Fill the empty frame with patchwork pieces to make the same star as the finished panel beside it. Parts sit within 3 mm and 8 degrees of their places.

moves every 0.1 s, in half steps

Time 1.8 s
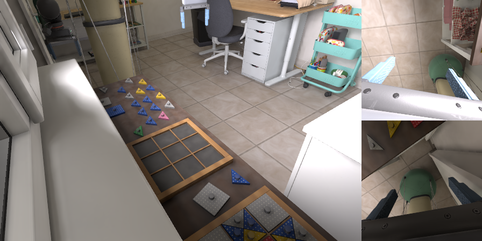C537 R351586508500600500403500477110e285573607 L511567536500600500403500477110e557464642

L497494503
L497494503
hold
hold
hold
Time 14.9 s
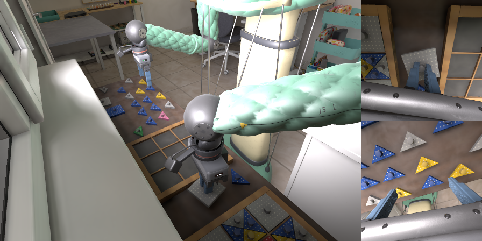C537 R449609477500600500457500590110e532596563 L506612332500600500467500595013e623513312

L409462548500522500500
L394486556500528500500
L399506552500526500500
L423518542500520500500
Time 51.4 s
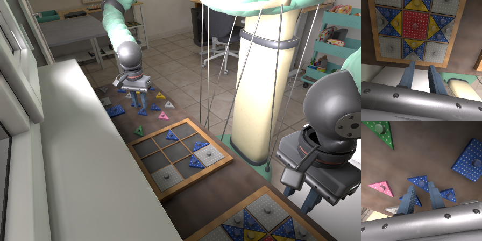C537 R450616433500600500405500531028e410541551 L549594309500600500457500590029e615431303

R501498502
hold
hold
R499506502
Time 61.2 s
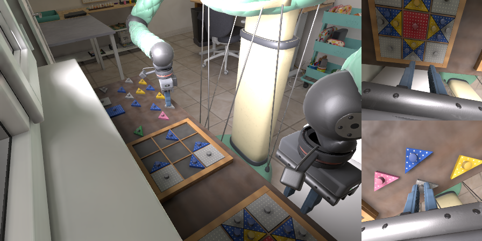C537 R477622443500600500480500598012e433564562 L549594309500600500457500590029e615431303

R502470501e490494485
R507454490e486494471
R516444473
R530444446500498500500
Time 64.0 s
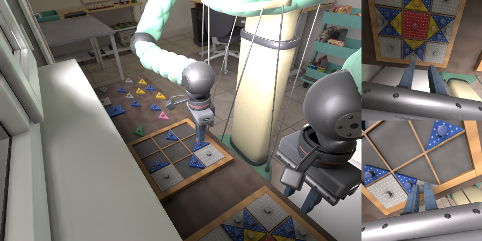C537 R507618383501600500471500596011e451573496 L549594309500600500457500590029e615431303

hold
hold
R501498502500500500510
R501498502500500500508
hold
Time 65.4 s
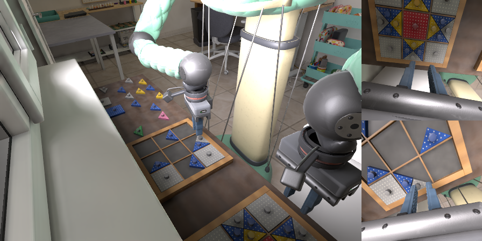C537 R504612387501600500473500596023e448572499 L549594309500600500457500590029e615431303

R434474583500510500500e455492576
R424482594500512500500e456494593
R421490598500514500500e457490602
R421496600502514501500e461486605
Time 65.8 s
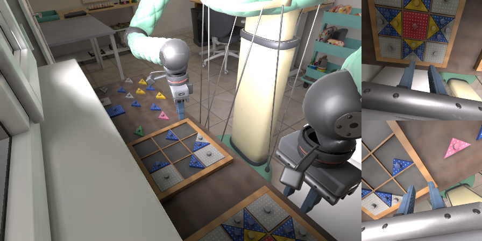C537 R489608405501600500481501598028e438570520 L549594309500600500457500590029e615431303

R421500598501514502500e465482606
R423508598499512502500e470480608
R423518598500512500500e475480612
R427524593500512500500e483478606
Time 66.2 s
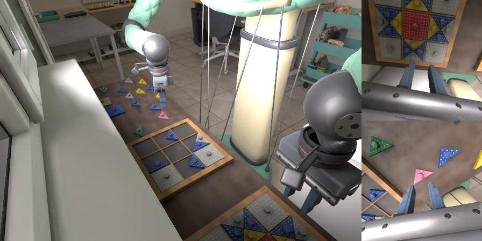C537 R473610426500600499490501600028e432566546 L549594309500600500457500590029e615431303

R437526579502512501500e489478588
R450524564
R470516537500504500500
R486510519
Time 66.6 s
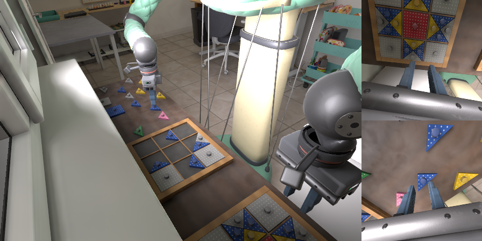C537 R463615439500600500496500600028e431562562 L549594309500600500457500590029e615431303

hold
hold
hold
hold
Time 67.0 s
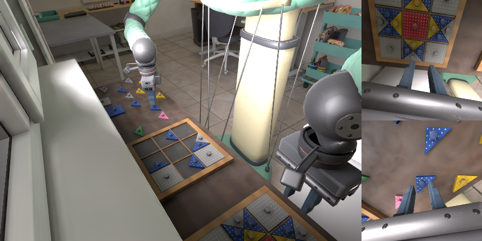C537 R462616440500600500497500600028e431562562 L549594309500600500457500590029e615431303

R501508504
R501516504
R501520504
R499518502
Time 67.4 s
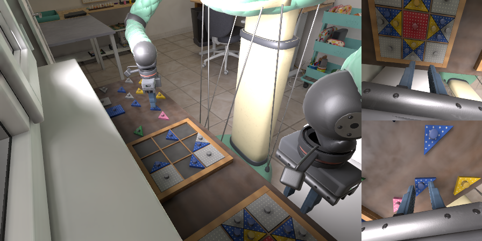C537 R462619440500600500497500600028e432563563 L549594309500600500457500590029e615431303

R499516502
R499508502
hold
hold
R502498501500500500472
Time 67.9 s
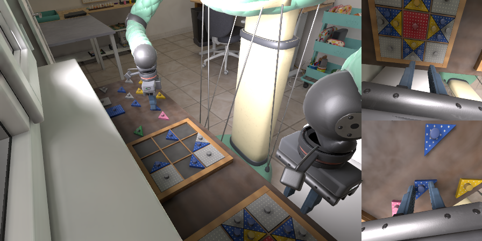C537 R461621440500600500497500600028e433563563 L549594309500600500457500590029e615431303

hold
R501498502
hold
hold
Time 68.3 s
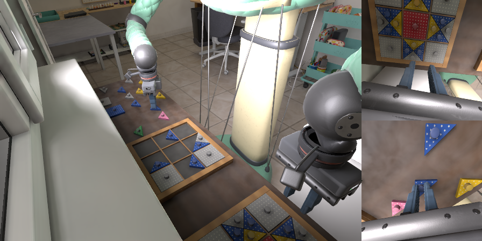C537 R462621440500600500497500600012e433563563 L549594309500600500457500590029e615431303

hold
R501484502
R501470498
R502452486500492500500e479488471
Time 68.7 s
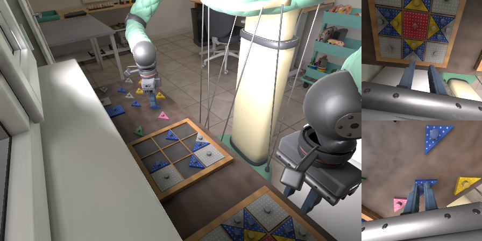C537 R462618440500600500496500600011e432563563 L549594309500600500457500590029e615431303

R503444468500480500500e470484447
R507444433500460500500e462480410
R512454403500442500500e459478377
R515468379500430500500e462472353
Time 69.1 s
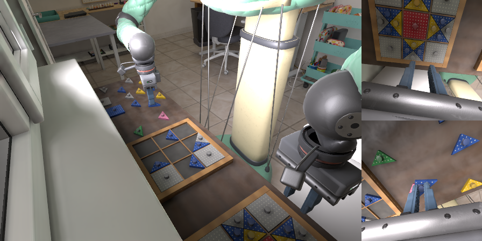C537 R463608424500600500464500593011e425559547 L549594309500600500457500590029e615431303

R516482369500424500500e471466345
R516490367500422500500e479460346
R516496367498420499500e486458348
R516502369498422499500e495456353
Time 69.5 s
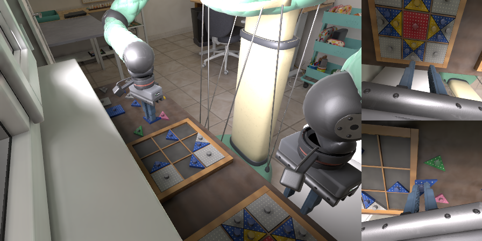C537 R466607395500600501419500559011e419551516 L549594309500600500457500590029e615431303

R516508369498424499500
R515514377498428499500
R514520389498434499500
R509520419498450501500
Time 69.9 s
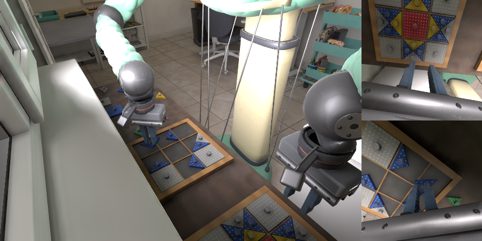C537 R468611369500600501401500513011e422543489 L549594309500600500457500590029e615431303

R506514452498468501500
R503508482
R501502498500496500500
hold
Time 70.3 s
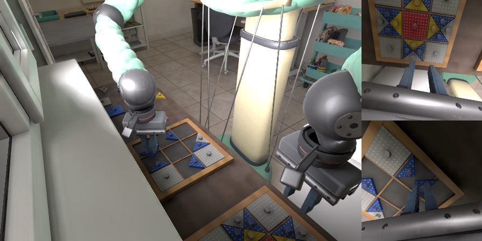C537 R469613365500600501400500503011e424541482 L549594309500600500457500590029e615431303

hold
hold
R502508501
R500518500e510502488
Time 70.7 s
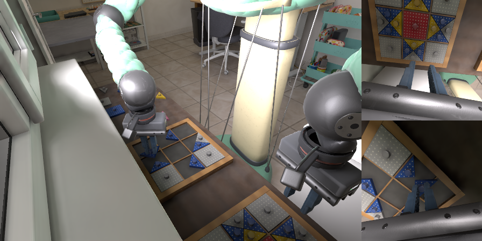C537 R469614365500600501400500503011e424542482 L549594309500600500457500590029e615431303

R499520502
R501516502
R503510505
R501506504
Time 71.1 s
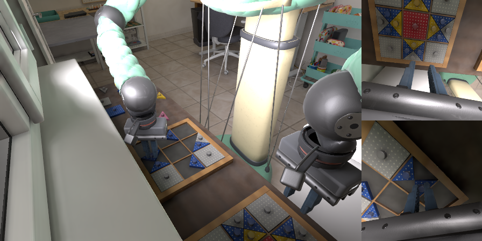C537 R469618365500600501400500503011e425542482 L549594309500600500457500590029e615431303

R499502504
hold
R501500502
hold
R501498502
hold
R501498502500500500510
R501498502500500500508
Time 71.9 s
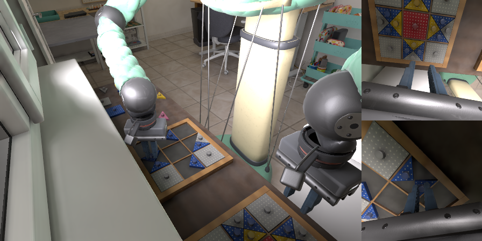C537 R469618365500600501400500503011e425543482 L549594309500600500457500590029e615431303

hold
hold
hold
R501494502
R501492502
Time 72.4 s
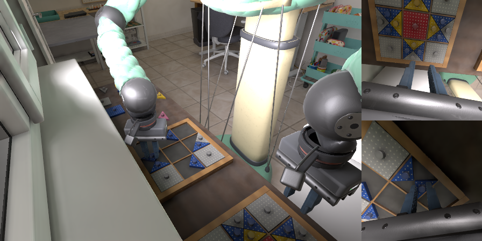C537 R469619365500600501400500503019e425543482 L549594309500600500457500590029e615431303

R499486502
R498480506
R495470517500508500500
R490462535500518500509
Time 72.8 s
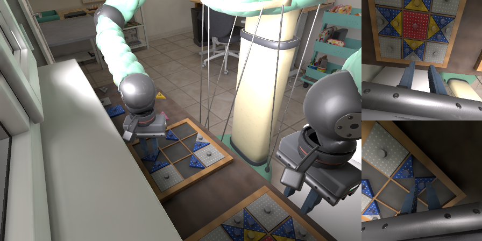C537 R468615366500600501400500505019e424542484 L549594309500600500457500590029e615431303

R479462565498532499500
R468466593498546499500e469512583
R460478615500556500500e471518606
R459486619500560500500e479524613
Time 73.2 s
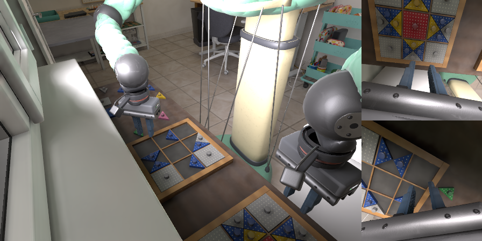C537 R462608383500600500406500535028e417544502 L549594309500600500457500590029e615431303

R457492625500564500500e487526623
R457494625500564500500e494524626
R456498622500562500500e501520623
R455502624502564501500e506518627
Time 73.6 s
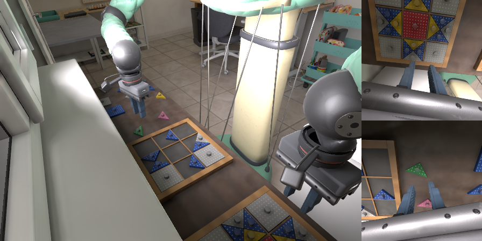C537 R453607409500600499432500573028e416549530 L549594309500600500457500590029e615431303

R456508627502564501500e512516629
R457514625500562500500e518512628
R458524621500560500500e524508624
R460526613500558500500e528502617
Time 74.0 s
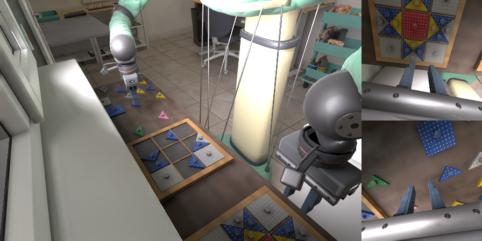C537 R444611435500600500471500596028e420551559 L549594309500600500457500590029e615431303

R470526589500546500500e525500586
R478522562500532500500
R488514534500518500500
R497506512
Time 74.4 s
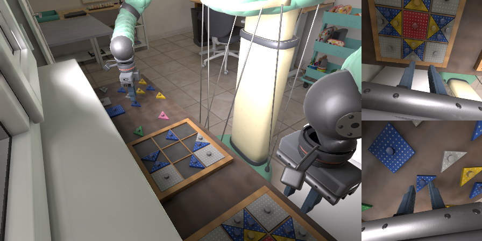C537 R439616449500600500497500600028e424551574 L549594309500600500457500590029e615431303

hold
hold
hold
R501506504
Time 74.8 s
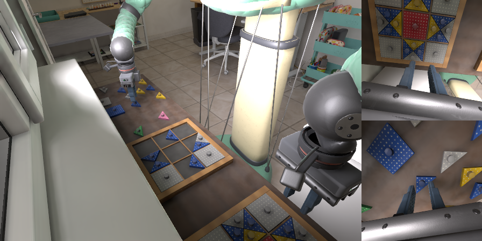C537 R439616449500600500497500600028e425551575 L549594309500600500457500590029e615431303

R499516504
R499520504
R499520502
R501514502
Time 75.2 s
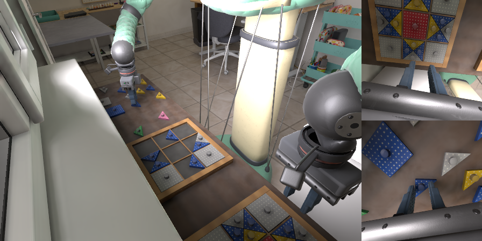C537 R439620450500600500497500600028e426552575 L549594309500600500457500590029e615431303

R502508501
R501502502
hold
R501498502500500500472
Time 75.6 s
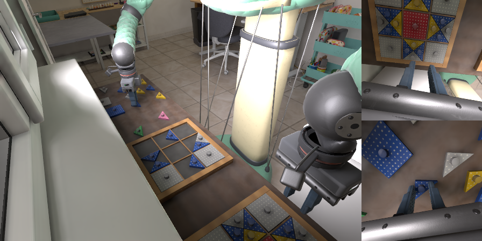C537 R439621450500600500497500600028e426553575 L549594309500600500457500590029e615431303

hold
R501498502
hold
hold
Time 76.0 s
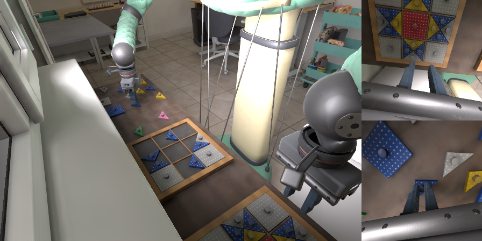C537 R439621450500600500497500600012e426553575 L549594309500600500457500590029e615431303

hold
R501484502
R502470501
R511452491500492500500
R526442476500482500500e476490462
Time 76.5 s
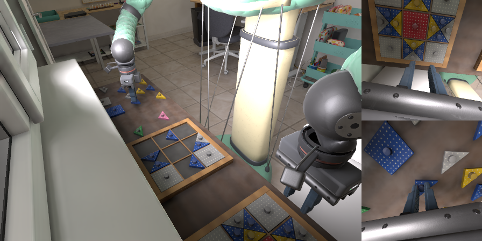C537 R440616449500600500495500600012e425552574 L549594309500600500457500590029e615431303

R548444451500466500500e472494431
R568452431500450500500e474502403
R586468413500440500500e479508379
R595482405500434500500e484508364
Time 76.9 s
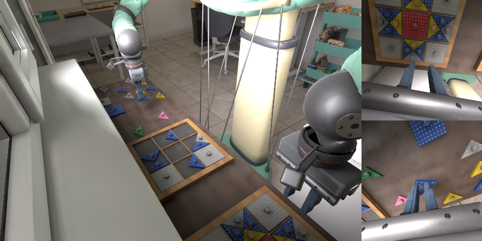C537 R450607437500600500468500595012e419552556 L549594309500600500457500590029e615431303

R594492407500432500500e493504362
R594494407500432500500e497500362
R594496407498432499500e504498359
R595500405499432498500e511494355
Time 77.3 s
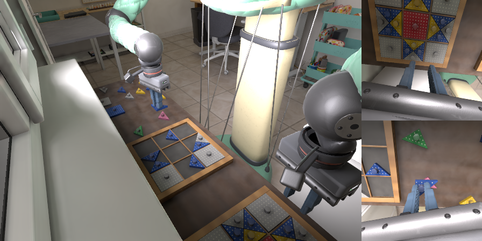C537 R472606414499600500423499563012e418552528 L549594309500600500457500590029e615431303

R594504407501434498500e519490358
R592510408500434500500e527488360
R588518413498438499500e534488370
R580520419498442499500
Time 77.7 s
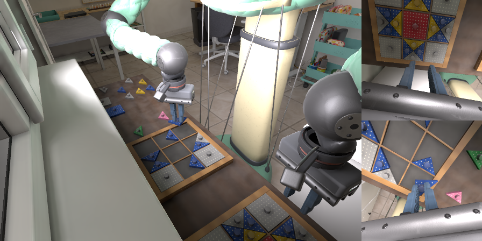C537 R489608396500600501403500525012e423550499 L549594309500600500457500590029e615431303

R558518444498458499500
R537516465500472500500
R517508486
R505502497498496499500
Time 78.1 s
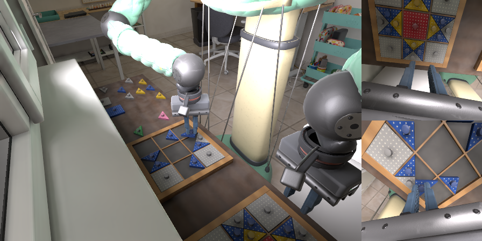C537 R500613385500600501400500498012e428549487 L549594309500600500457500590029e615431303

hold
hold
hold
R502508501
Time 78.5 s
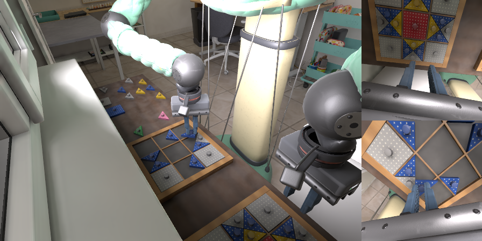C537 R500613385500600500400500497012e427549488 L549594309500600500457500590029e615431303

R501518502
R501522502
R501516502500502500500
R501510504
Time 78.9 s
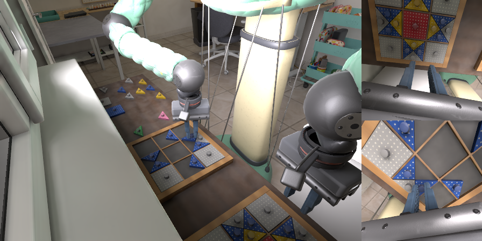C537 R500617384500600500400500498012e429550488 L549594309500600500457500590029e615431303

R501504504
R499502504
R499502502
hold
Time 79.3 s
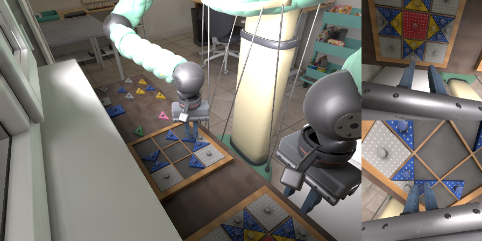C537 R500619385500600500400500498012e429551489 L549594309500600500457500590029e615431303

hold
R501498502500500500510
R501498502500500500507
hold
hold
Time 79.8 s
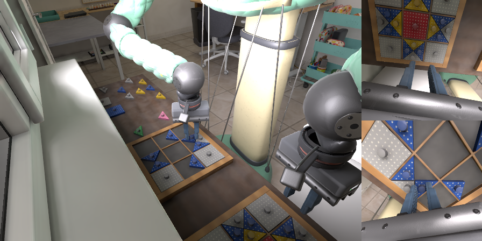C537 R500619385500600500400500498019e429551488 L549594309500600500457500590029e615431303

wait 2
R499494502
R499488502
R499480504
R495468515500498500500
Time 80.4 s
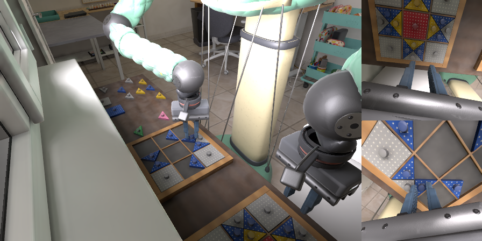C537 R500617385500600500400500498019e429550488 L549594309500600500457500590029e615431303

R488462534500498500509
R476462562499496502500e460478538
R464468585500494500500e450476563
R452476605500492500500e445476586
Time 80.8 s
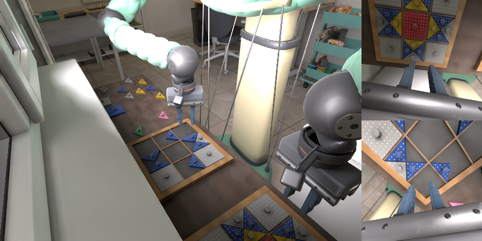C537 R495610396500600500400500495028e421546498 L549594309500600500457500590029e615431303

R450486614500492500500e450478598
R450492614500494500500e453476603
R450494614500492500500
R449498616502492501500
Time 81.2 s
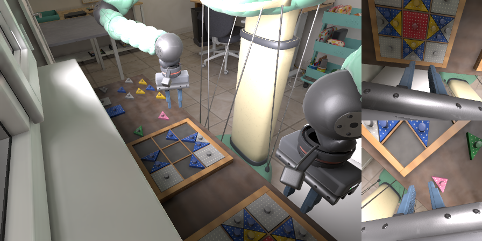C537 R485608420500600499401500490028e410541521 L549594309500600500457500590029e615431303

R448502618502492501500
R449508616500492500500e474464615
R450514614500492500500e478460617
R450520613500494500500e487460615
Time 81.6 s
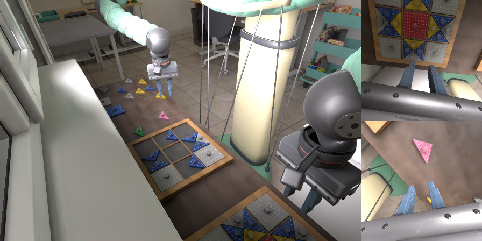C537 R474609444500600499401500484028e405534548 L549594309500600500457500590029e615431303

R454526607502494501500
R464526587502494501500
R476522562
R487514531500498500500
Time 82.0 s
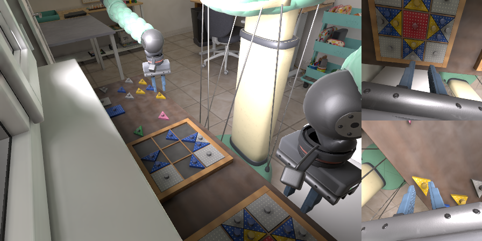C537 R467614461500600500402500480028e405528568 L549594309500600500457500590029e615431303

R495506511
hold
hold
hold
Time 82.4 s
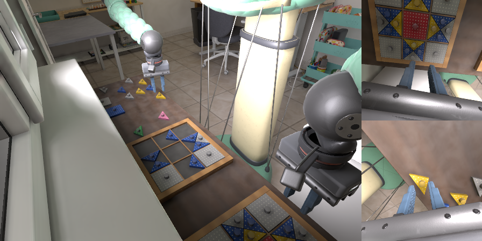C537 R465616464500600500402500480028e406528569 L549594309500600500457500590029e615431303

R501506502
R501516502
R501522502
R499520502
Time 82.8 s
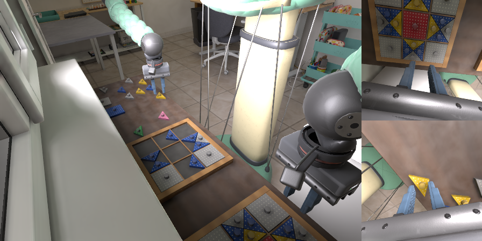C537 R465619464500600500402500480028e407529569 L549594309500600500457500590029e615431303

R499514502
R501508502
hold
R501500502
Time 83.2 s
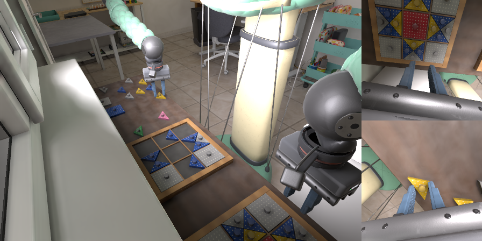C537 R465621464500600500402500480028e407531569 L549594309500600500457500590029e615431303

R501498502500500500472
hold
hold
hold
hold
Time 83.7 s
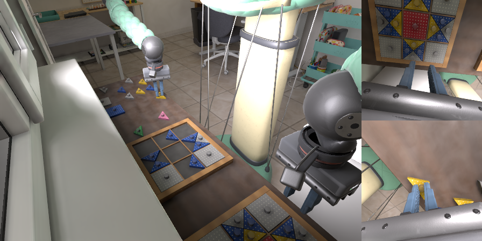C537 R466621464500600500402500480012e407531569 L549594309500600500457500590029e615431303

hold
R499486502
R500470500
R503454488500508500500e488486484
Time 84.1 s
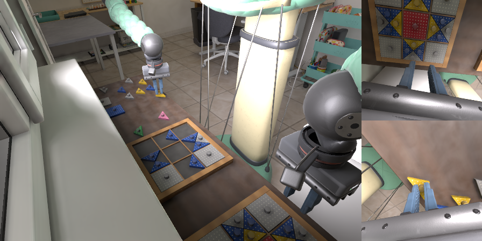C537 R465618463500600500402500480011e407530569 L549594309500600500457500590029e615431303

R509442469500518500500e489494467
R512444439500534500500e495514440
R518454411500550500500e504538416
R522470390500562500500e516556396
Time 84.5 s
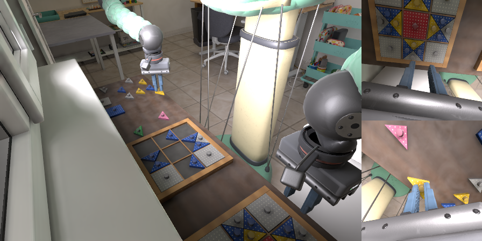C537 R468608451500600500400500503011e406532559 L549594309500600500457500590029e615431303

R524484382500566500500e528564391
R525492380498566501500e538566392
R525494380498568501500e545564390
R525496378498568501500e552562388
